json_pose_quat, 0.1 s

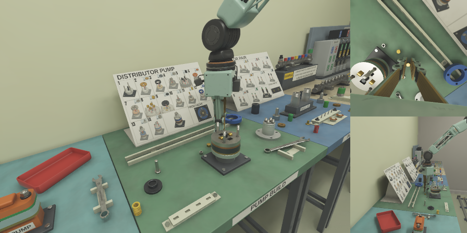R 639 -519 30, 0 0 -100, -26 -97 0, 14. Base. Camera 695 54 344, 17 -91 -37, -99 -15 -9
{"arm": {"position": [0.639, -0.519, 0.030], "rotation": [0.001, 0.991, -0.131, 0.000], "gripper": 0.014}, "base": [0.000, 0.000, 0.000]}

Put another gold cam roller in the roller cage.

{"arm": {"position": [0.639, -0.518, 0.047], "rotation": [0.001, 0.993, -0.120, 0.000], "gripper": 0.012}}
